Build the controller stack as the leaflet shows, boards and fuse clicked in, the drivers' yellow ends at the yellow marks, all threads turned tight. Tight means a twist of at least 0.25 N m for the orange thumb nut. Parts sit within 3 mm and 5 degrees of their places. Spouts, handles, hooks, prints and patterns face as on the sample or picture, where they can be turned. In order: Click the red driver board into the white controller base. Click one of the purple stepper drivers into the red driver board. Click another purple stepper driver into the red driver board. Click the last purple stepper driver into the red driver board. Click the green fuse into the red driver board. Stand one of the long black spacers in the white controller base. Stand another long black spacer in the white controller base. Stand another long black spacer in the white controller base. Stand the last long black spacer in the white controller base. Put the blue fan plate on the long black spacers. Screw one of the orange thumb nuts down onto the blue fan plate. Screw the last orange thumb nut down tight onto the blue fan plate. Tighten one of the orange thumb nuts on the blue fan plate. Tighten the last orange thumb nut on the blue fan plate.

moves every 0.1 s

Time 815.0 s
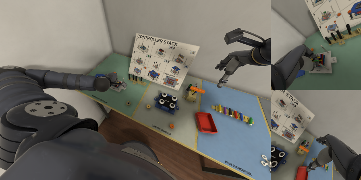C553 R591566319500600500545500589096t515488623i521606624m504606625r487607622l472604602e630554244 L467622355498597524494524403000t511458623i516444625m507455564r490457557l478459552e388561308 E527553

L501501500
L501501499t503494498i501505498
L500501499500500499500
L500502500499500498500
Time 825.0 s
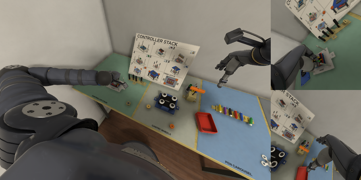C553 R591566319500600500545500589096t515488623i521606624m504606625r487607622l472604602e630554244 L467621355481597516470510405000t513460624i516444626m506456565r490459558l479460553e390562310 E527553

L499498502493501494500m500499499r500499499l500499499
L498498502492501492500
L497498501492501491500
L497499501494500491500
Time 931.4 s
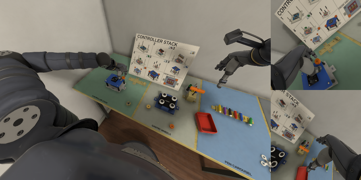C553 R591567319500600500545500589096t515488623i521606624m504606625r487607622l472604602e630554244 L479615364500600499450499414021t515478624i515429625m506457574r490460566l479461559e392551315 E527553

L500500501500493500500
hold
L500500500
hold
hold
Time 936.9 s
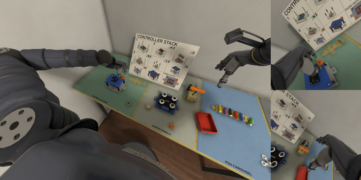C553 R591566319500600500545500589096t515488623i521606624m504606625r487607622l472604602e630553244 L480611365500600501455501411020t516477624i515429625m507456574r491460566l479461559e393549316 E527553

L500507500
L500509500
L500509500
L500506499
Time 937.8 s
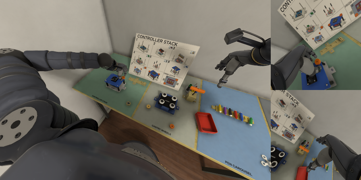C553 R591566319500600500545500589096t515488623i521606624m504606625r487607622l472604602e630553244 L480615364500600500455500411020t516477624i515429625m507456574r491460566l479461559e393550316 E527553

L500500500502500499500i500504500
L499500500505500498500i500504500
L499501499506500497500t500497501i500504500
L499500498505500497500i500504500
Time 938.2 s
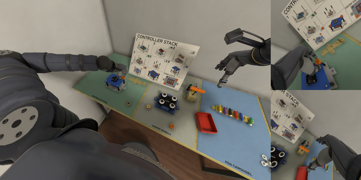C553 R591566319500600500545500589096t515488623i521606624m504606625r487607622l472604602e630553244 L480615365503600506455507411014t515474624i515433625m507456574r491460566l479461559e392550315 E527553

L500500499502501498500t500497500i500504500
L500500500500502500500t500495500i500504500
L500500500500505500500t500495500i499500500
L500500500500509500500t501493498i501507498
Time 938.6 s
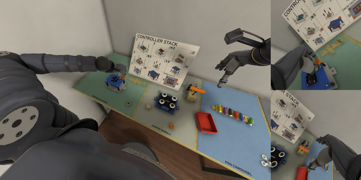C553 R591566319500600500545500589096t515488623i521606624m504606625r487607622l472604602e630553244 L480615364504600507451508413011t515471625i515435626m507456574r491460566l479461559e391550314 E527553

L499501501500516500500t502477492i504522492m500500498r499500497l500499498
L499501501500522500500t504464483i507535482m500500497l501500497
L499500501500525500500t504462481i507538479
L499500502500526500500t503462481i507538479m500500497r500500497l501499498
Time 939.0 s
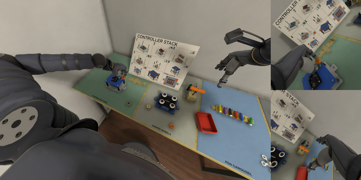C553 R591566319500600500545500589096t515488623i521606624m504606625r487607622l472604602e630553244 L479615365506600505429508430007t518468624i515437625m507456571r490460563l479461557e389550311 E527553

L500499502500526500500t502463482m500500497l501500498
L501499501500526500500t499464482m500500497r500500497l500500498
L501500500500526500500t497464482i508538479m500500497r500500497l500500498
L501500500500527500500e507497509
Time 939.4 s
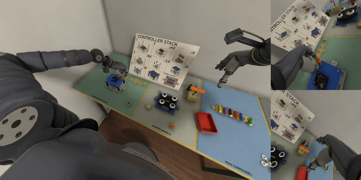C553 R591566319500600500545500589096t515488623i521606624m504606625r487607622l472604602e630553244 L479615365507600503409508460006t524467623i515437625m507456568r490460560l479461554e390550312 E527553

L502499499500527499500t493465482m500500497r500499497l500499498
L502499498500527499500t490466483m500500497l500499498
L502499498500527500500
L502499498500525500500t488466483m500499498r500499498l500499499
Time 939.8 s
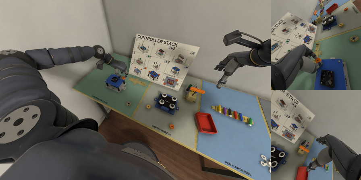C553 R591567318500600500545500589096t515488623i521606624m504606625r487607622l472604602e630554243 L480616365508600500400508501005t527467623i515438625m507456564r490459557l478459552e394551317 E527553

L502499497500517500500
Lt487466483r500499499l500499499
Lt486465482i508538478r500498499
hold
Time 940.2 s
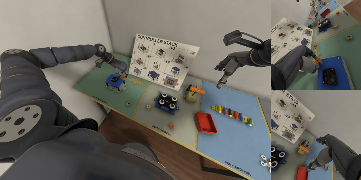C553 R591567318500600500545500589096t515488623i521606624m504606625r487607622l472604602e630554243 L480616365509600499401509510006t526467623i515438625m507455563r490457556l478458551e396552319 E527553

L501499497500501500500t491472488i506531486r500499500
L501499499500499500500t495491498i502511497r500501500
Re501500500 L500498500500497500500t500501500i500499500e500496500
Re499503502 L500498500500499500500t499502500i500497500r500501500
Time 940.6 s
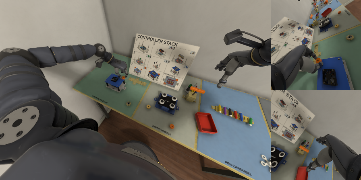C553 R591566319500600500545500589096t515488623i521606624m504606625r487607622l472604602e630553243 L480615366509600499401509507008t528469624i515436625m507455563r490458556l478458551e396550319 E527553

L500498500500502500500t499502500i500496500
L500495500500503501500t499503500i500496500
L500491499t493510500i500492500m500501505r500500503l501502503
L504485495t489511500i500494500m499502507r500501503l501502506
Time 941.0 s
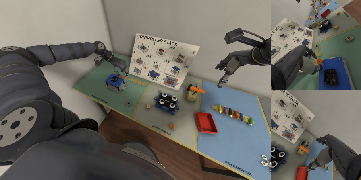C553 R591566319500600500545500589096t515488623i521606624m504606625r487607622l472604602e630554244 L480612365508600499401508510017t524475624i515430625m507456566r490458557l478460552e396549319 E527553

L509481489t490507500m499502508r500501507l500501504
L519484478i500498500m499500506l500501502
L527492469500500501500l500500502
L533498463t499500501r500500502
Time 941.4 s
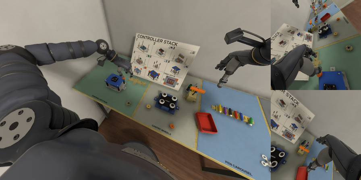C553 R591566319500600500545500589096t515488623i521606624m504606625r487607622l472604602e630554244 L489607356507600500401507510024t516480624i515426625m506457573r490459563l478461556e396548319 E527553

L535502461500500501500t499500501m500500502r500500502
L536505459500500501500l500500502e514493512
L536505459500500501500r500500502
L536504460500500501500
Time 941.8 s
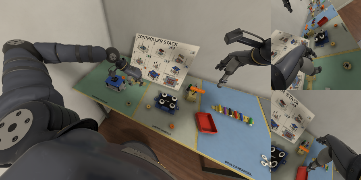C553 R591566319500600500545500589096t515488623i521606624m504606625r487607622l472604602e630554244 L502608341506600500401506510024t516480625i515426625m506457574r490459565l478461558e401546324 E527553

L536505460l501500501
L536505460500500501500
L535505459e537491521
L536505459500500501500
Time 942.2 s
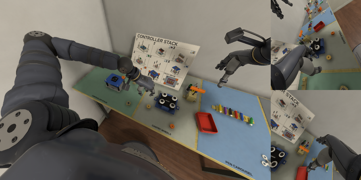C553 R591565319500600500545500589096t515488623i521606624m504606625r487607622l472604602e630553244 L519610321504600500401504510024t516480625i515426625m506457574r490459566l479461559e415542333 E527553

L536504460
R500499500 L536504460499499501500
L535505460499499501500
L536505460500500501500
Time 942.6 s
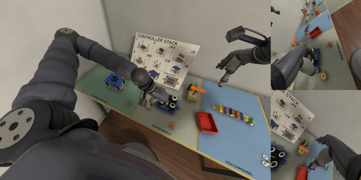C553 R591565319500600500545500589096t515488623i521606624m504606625r487607622l472604602e630553244 L535612304502600500401502510024t516480625i515426625m506457574r490459566l479461559e437543341 E527553

L536505460500500501500
L535507461
L534510463500500501500
L527515469
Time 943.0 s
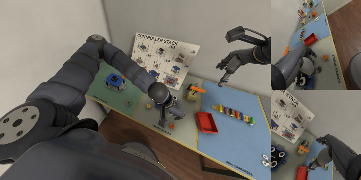C553 R591565319500600500545500589096t515488623i521606624m504606625r487607622l472604602e630553244 L549615288499600500401499511024t516480625i515426625m506457574r490459566l479461559e462549343 E527553

L520518477e535517494
L510518487e518515496
L503514495e506512498
L500508500e501507499
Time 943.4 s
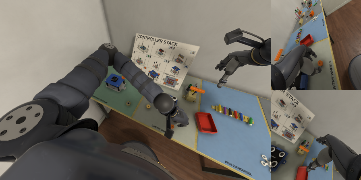C553 R591566319500600500545500589096t515488623i521606624m504606625r487607622l472604602e630554244 L553623283500600500401500510024t516480625i515426625m506457574r490459566l479461559e472557341 E527553

L500502501
hold
hold
hold
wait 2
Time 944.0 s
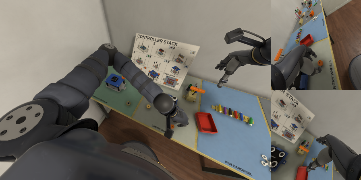C553 R591566319500600500545500589096t515488623i521606624m504606625r487607622l472604602e630554244 L553623284500600500401500511024t516480625i515426625m506457574r490459566l479461559e472557341 E527553

L500503500
L500506500
L500510500
L500513500
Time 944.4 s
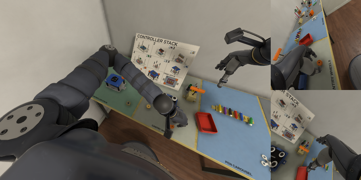C553 R591566319500600500545500589096t515488623i521606624m504606625r487607622l472604602e630553244 L553626284500600500401500511024t516480625i515426625m506457574r490459566l479461559e471559341 E527553

L500512500
L500508500
hold
hold
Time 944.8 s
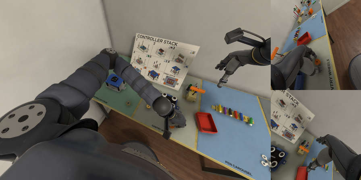C553 R591566319500600500545500589096t515488623i521606624m504606625r487607622l472604602e630553244 L553629284500600500401500511024t516480625i515426625m506457574r490459566l479461559e471562340 E527553

hold
Lt500495500i500504500
hold
Lt500495500i500504500
Lt500495500i500504500
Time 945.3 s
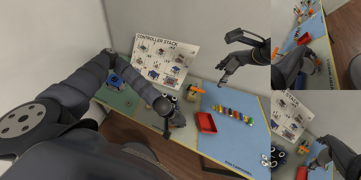C553 R591566319500600500545500589096t515488623i521606624m504606625r487607622l472604602e630554244 L553629284500600500401500511018t516476625i515429625m506457574r490459566l479461559e471562340 E527553

Lt499495500i499504500
Lt499495500i499504500
Lt500495500i500504500
Lt500495500i500505500
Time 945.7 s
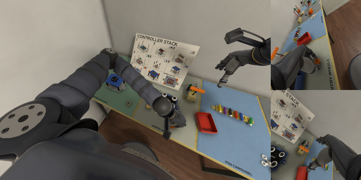C553 R591566319500600500545500589096t515488623i521606624m504606625r487607622l472604602e630554244 L553629284500600500401500511010t515470625i515433625m506457574r490459566l479461559e471562340 E527553

Lt500497500i500503500
Lt500496499i500504499m500500499r500500499
Lt500493498i501507498m500500497r500500497l500500498
hold
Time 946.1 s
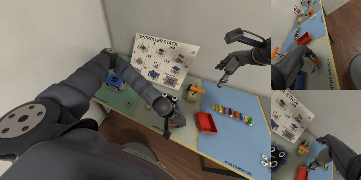C553 R591566319500600500545500589096t515488623i521606624m504606625r487607622l472604602e630554244 L553629284500600500401500511008t515469625i515435625m506457573r491459564l479461558e471562340 E527553

L499497500t500491497i501509498m500500497r499500497l500500497
L499492500t501491498m500500497r499500497
L499485502500497500500m500500497l500500498
L497479505500493500500t501492498m500500497r500500497l501499498
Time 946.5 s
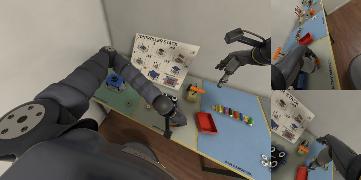C553 R591566319500600500545500589096t515488623i521606624m504606625r487607622l472604602e630554244 L553626284500600500400500509008t515468625i515435625m506457570r490460562l479460556e471560341 E527553

L491476510500488500500e491485503
L483476517500481500500m500500497r500499497l500499498
L477479525500475500500
L472484530500472501500
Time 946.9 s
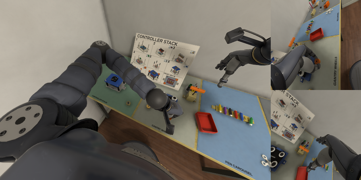C553 R591566319500600500545500589096t515488623i521606624m504606625r487607622l472604602e630553244 L545615293500600499403500478008t515468625i515435625m506457566r490459559l478459553e464555342 E527553

L470489533500471501500m500499498r500499499l500500499
L469492534500471500500e469495501
L468493534500471500500
L468494534501471501500
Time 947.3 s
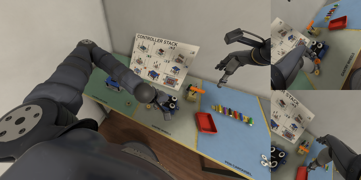C553 R591566319500600500545500589096t515488623i521606624m504606625r487607622l472604602e630554244 L532612307501600499421500439008t515468625i515435626m506456564r490458558l478459553e450554343 E527553

L468494534501471501500
L469494534500470501500
L469494534500470501500e476496497
L468494534500471501500e478494495
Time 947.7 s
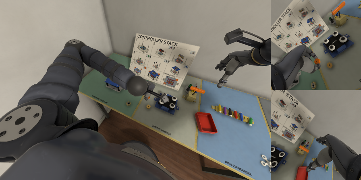C553 R591566319500600500545500589096t515488623i521606624m504606625r487607622l472604602e630554244 L518609321500600499454499411008t515468625i515435626m506456564r490458558l478459553e439553341 E527553

L469493534500471500500e476494495
L469493534500471500500e479495494
L470494532500473501500
L474495528500477501500
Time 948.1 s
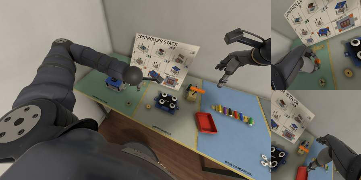C553 R591566319500600500545500589096t515488623i521606624m504606625r487607622l472604602e630554244 L505607335501600499493499400008t515468625i515435625m506456564r490458558l478459553e428551339 E527553

L480496522501484501500
L486497515501492501500
L492498509
L497499504500500500500
